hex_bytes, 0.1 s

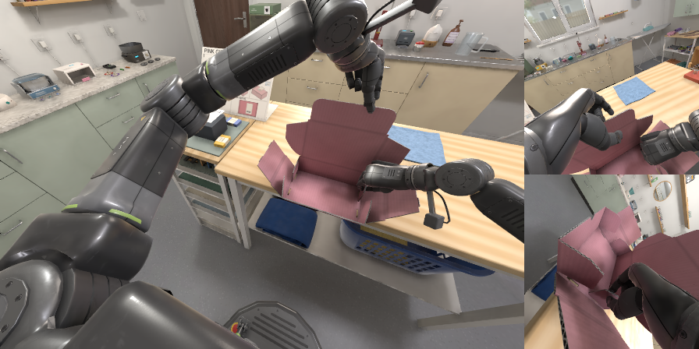R 306 452 351, 8 92 39, -90 -10 42, 0, tips 13 42 121, 17 53 124, 7 45 63, -10 42 56, -22 42 51. L 243 193 398, 41 91 -10, -51 14 -85, 21, tips 15 -22 124, 15 -72 125, 6 -43 74, -10 -40 66, -21 -39 60. Base. Head 24 44. Camera 1355, -2 73 68, 100 3 0

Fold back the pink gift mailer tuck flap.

7FF7FB801800800800FFF8008008008008008008008008008008008008008008007DD7C68CF8428057F9CA7800800800800800800800800800800800800800800800800800800800800
